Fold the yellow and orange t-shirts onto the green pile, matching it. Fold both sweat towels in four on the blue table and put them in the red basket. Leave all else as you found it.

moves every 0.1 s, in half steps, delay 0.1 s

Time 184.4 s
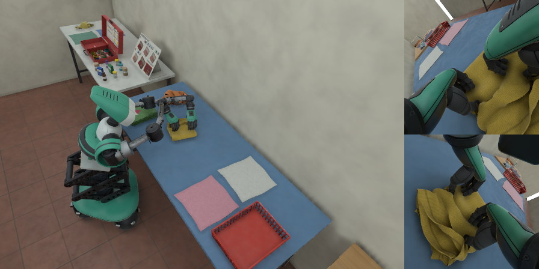C544 R470840614500600500579500439031t515524624i521570625m504570625r488570622l473572609e444789545 L498840617500600500483500598031t515476624i521431626m504430626r487429621l472428609e419813651

Ri500500501
hold
Rt501501500
hold
Lm500500499
Rt500496500i500504500m500505500r500504500l500504500 Lt500503500i499496500m500496500r500497500l500497500
R498502501t500489500i500511500m500512500r500509500l500510500 L499502502t500510500i499489500m500489500r500491500l500491500
R495502503t500482499i500518499m500519499r500513500l500514500 L498502506t500517499i499482499m501482499r500487500l500488500
R493502504t500476499i500523498m500523499r500515500l500515499 L498502508t500523499i500477498m501477498r500485500l501487500
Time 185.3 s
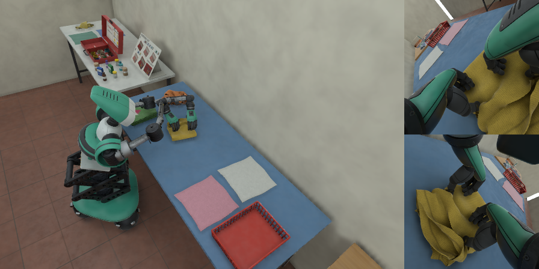C544 R470840614500600500579500439051t515515624i521580626m504581625r488579622l472582610e444789545 L498840617500600500483500598050t515485624i520420626m504420625r487421622l472419609e418813651

R495500505t500473498i500526497m501526498r500517500l500514497 L498502508t500527498i500474497m501475498r500483500l501487498
R495500503t501472496i500526496m501527497r500518500l500513495 L498502506t501528496i500474496m500474497r500485500l500488496
R495502503t501474492i500513498m501527495r500514500l500510495 L500500506t501526493i500480495m500475496r500480499l500488495
R495502505i500501500m500518496r500509500l500508496 L500500506t500507498i500494498m500482496r500487500
R495500505t500501500i500495502m500508498r500506499 L498500506t500495502i500506502m499496500l500494497
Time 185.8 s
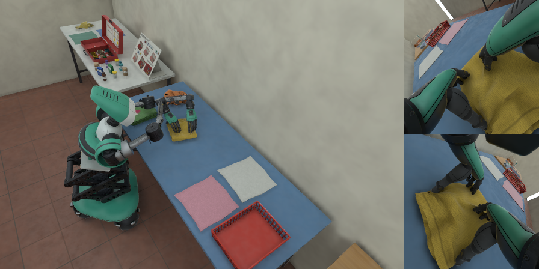C544 R469840615500600500579500439096t516475617i521610622m505621620r488604622l473601604e444789546 L498840619500600500483500598096t515523619i521387621m505381620r487393621l473399604e418814652

R495500505t499511505i500496502m499500501r500504499 L498502506t500490504i501507503m499510504l499497498
R493502502t499512506m499488505r500503499 L498502506m499513505r500501500
R493502504m499485505r500501500 L498504508i501500500m500510503
R495502505m500488503 L498504508m500506502
R495504505m500491502 L498504508m500505501
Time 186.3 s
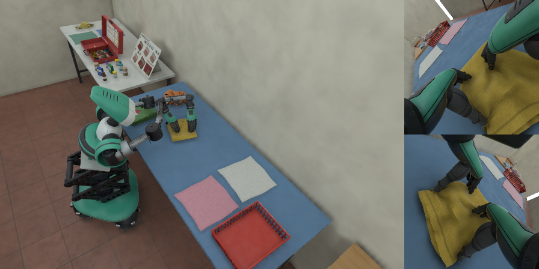C544 R467841617500600500579500439096t515487623i521607624m504610624r488607621l472604602e443790547 L498841621500600500483500598096t515513623i521395625m504392625r487393622l472399604e418814653

R495502505i500499500m500493501 L498502508
R493502504 L497502510
R492502506i500499500m500494501 L497502510i500498499m500504501
R493502504 L497502510
R492502506m500495502 L499502510m500504501
